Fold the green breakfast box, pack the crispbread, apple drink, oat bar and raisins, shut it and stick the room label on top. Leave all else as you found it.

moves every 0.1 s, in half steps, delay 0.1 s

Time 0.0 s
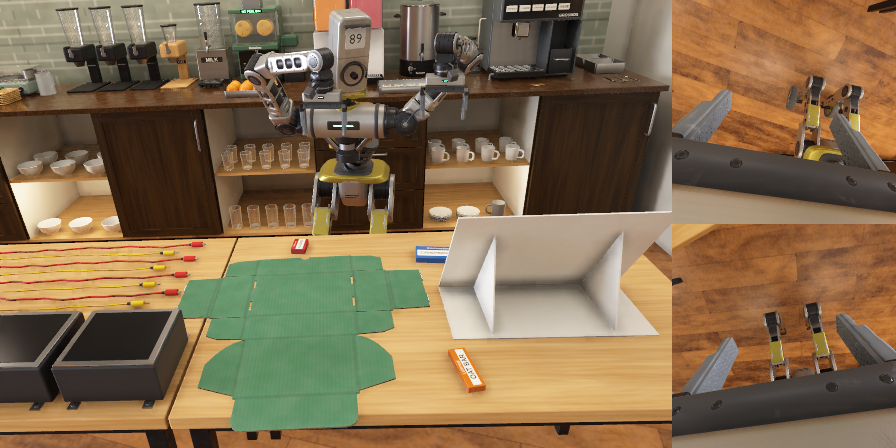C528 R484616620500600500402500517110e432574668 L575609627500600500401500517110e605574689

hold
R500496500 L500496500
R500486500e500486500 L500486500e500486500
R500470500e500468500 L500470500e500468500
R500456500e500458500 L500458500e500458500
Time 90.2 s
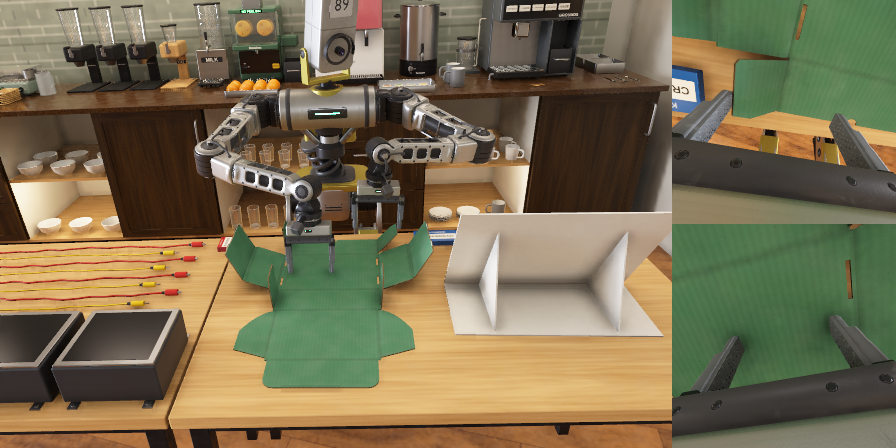C528 R474678524499598482400500504096e410612564 L520664555495600500400495504109e589616578

L538572497502500514500
L522554496
L508522496500500502500
hold
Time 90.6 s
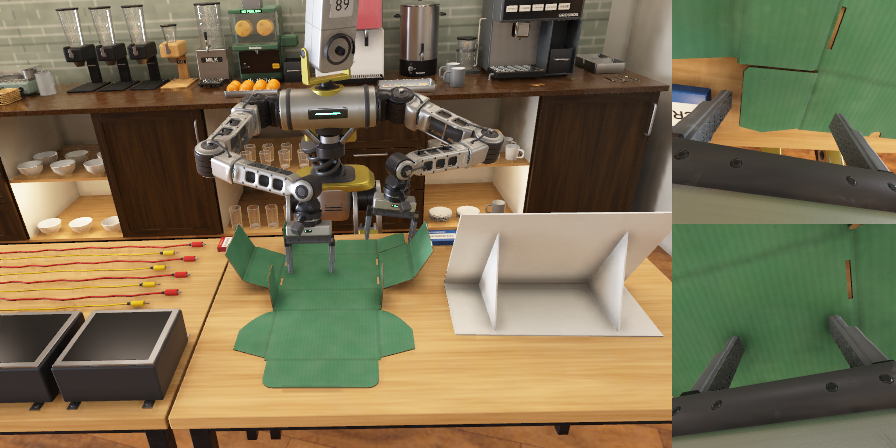C528 R474678524499598482400500504096e410612564 L526674555486599501401486505109e598619588

hold
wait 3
L498500496
hold
L500502496
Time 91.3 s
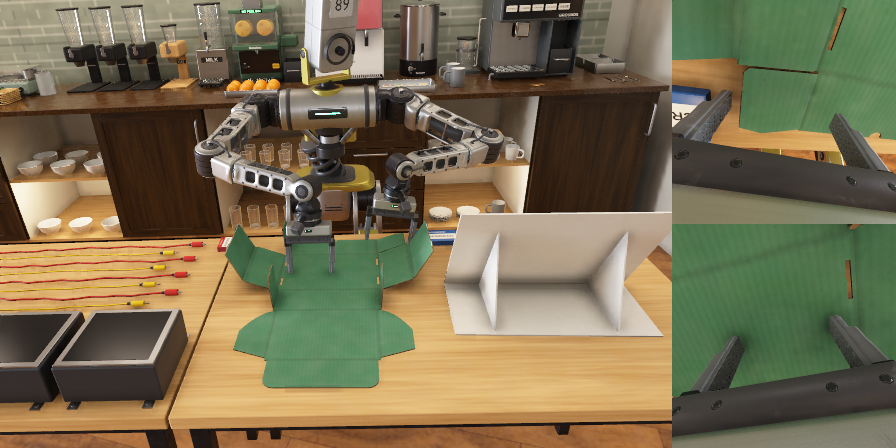C528 R474678524499598482400500504096e410612564 L526674555486599500401486505109e598619588

hold
hold
L482496500
L466490499
L468482497500500504500
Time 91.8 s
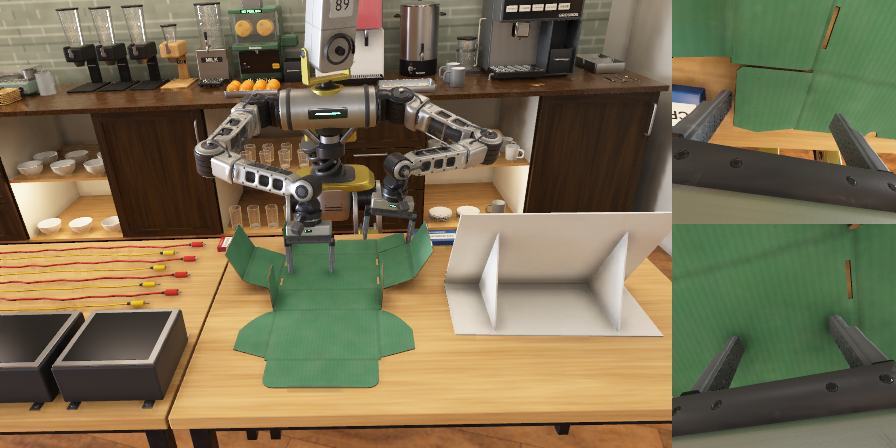C528 R474678524499598482400500504096e410612564 L523673555487599500401487504110e596620586

L476476497500500510494
L480472500502500510500
L480468500502500510486
L480470498502502508500
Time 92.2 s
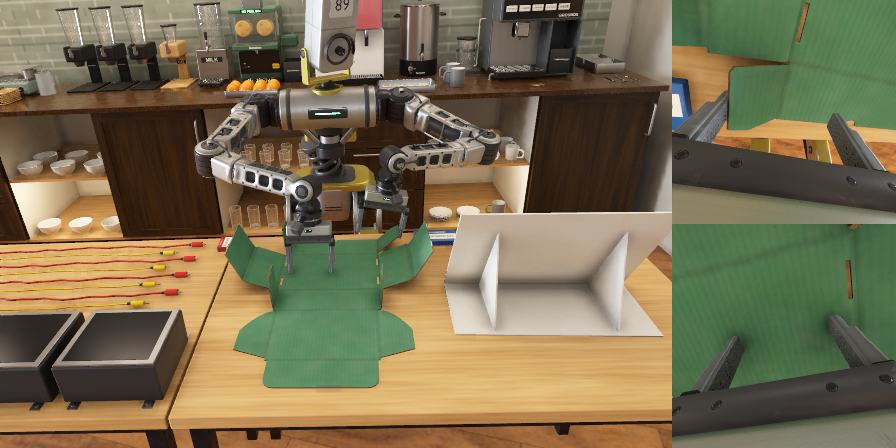C528 R474678524499598482400500504096e410612564 L519667555482598500402482504092e595619585

L478474498502502508479
L472478497500500508500
L466484499500500508485
L458492499502500510500
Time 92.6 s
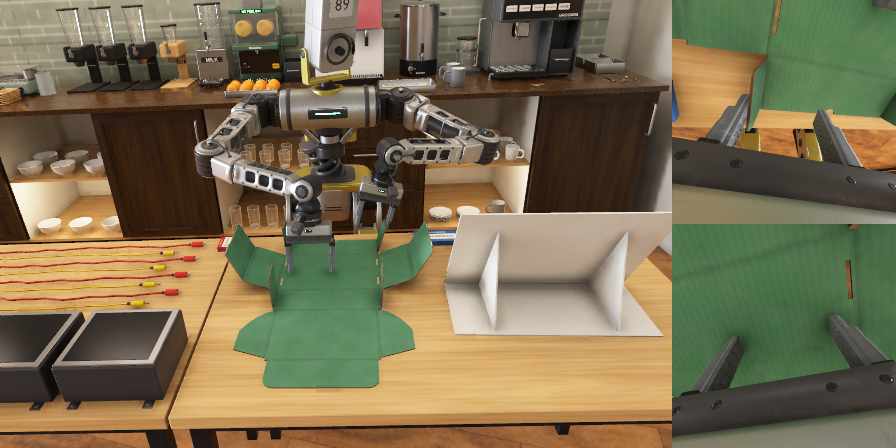C528 R474678524499598482400500504096e410612564 L514662555476597501403476505056e594618583

L452504499502500514491e484508488
L448516501502500518500
L454526501502500516500
L474530499502500510500
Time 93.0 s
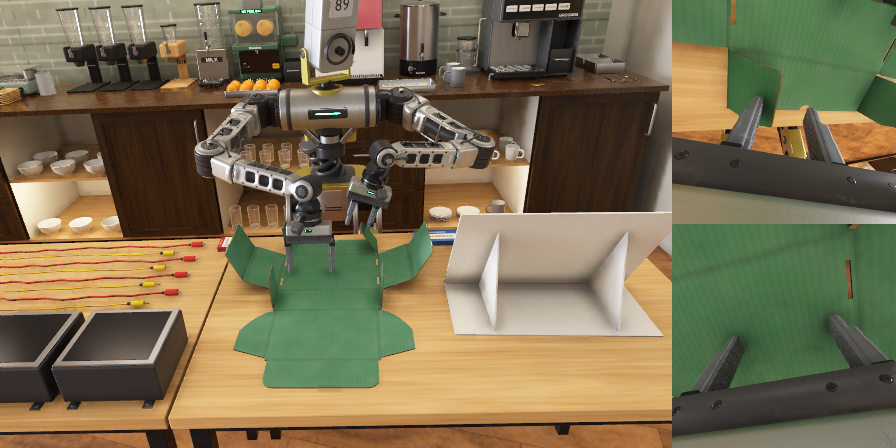C528 R474678524499598482400500504096e410612564 L504663556465594502406465504046e590620580

L496532498500500504500
L502538496
L502542496
L502536498
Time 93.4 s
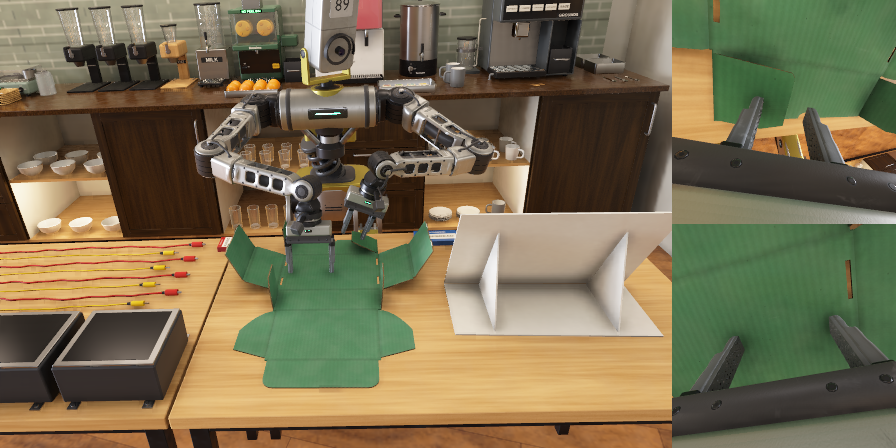C528 R474678524499598482400500504096e410612564 L502671556463593502407463505045e589625581

L504528498
L504518498
L506508496
L522480496500500486500
